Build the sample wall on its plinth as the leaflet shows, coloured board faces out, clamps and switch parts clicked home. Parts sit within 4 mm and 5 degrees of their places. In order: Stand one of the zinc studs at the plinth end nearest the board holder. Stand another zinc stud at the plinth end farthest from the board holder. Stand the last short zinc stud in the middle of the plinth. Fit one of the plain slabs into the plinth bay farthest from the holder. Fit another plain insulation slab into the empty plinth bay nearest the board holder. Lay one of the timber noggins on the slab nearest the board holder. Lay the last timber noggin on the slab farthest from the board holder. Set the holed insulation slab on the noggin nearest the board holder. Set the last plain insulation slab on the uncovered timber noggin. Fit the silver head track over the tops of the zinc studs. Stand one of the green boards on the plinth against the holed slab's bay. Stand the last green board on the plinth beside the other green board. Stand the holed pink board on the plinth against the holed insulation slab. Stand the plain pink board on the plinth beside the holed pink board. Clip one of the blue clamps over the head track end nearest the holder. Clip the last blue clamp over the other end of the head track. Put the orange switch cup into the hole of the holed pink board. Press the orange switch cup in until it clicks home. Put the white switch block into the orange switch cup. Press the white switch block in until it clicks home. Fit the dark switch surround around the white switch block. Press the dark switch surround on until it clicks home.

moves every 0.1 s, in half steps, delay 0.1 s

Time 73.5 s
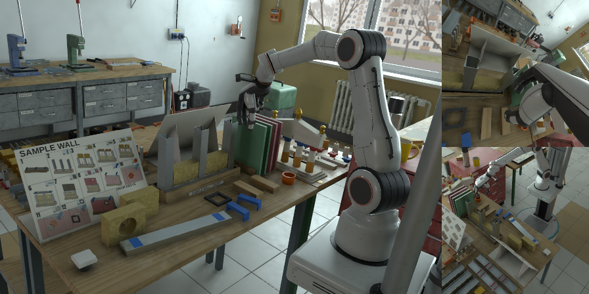C521 R538617616503600495477505597063t521525677i534608678m509609678r486557594l470555585e592523498

R572556493493538497500
R560562493495536497500
R552570493495538497500
R542574495497538497500
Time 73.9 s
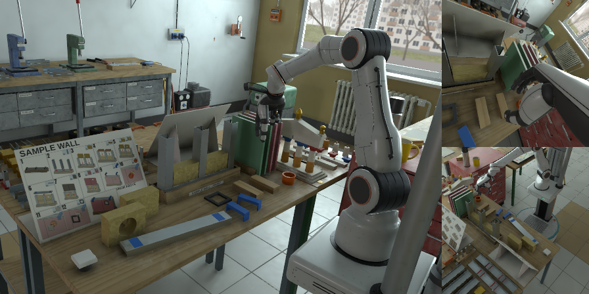C521 R554628614500599490506510599063t521525677i534608678m509609678r486557594l470555585e594523498

R536580496501538496500
R528584498505538497500
R521586504507538496500
R514586509510538498500
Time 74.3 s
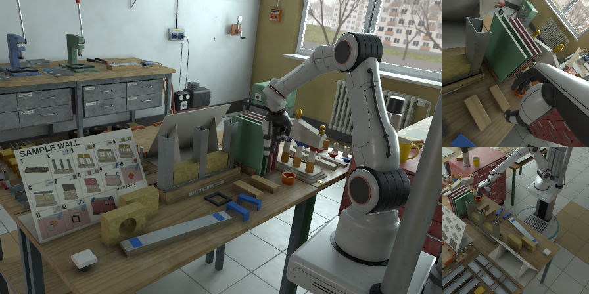C521 R561645614498599490534510593063t521525677i534608678m509609678r486557594l470555585e591526504

R505580522510536498500
R492576539509536496500
R483570546507532496500
R480564541505526497500
